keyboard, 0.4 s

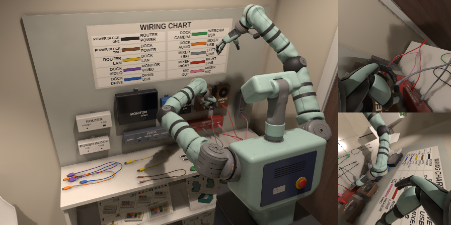R 292 316 1215, 12 85 52, -98 19 -7, 81, tips 13 -10 103, 18 89 104, 3 90 105. L 230 663 1244, -9 97 23, -94 0 -35, 0, tips 15 -30 90, 19 -46 91, 5 -38 52. Base. Camera 921, 0 48 88, 100 -1 0

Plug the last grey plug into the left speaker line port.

L> a1 r1 s1
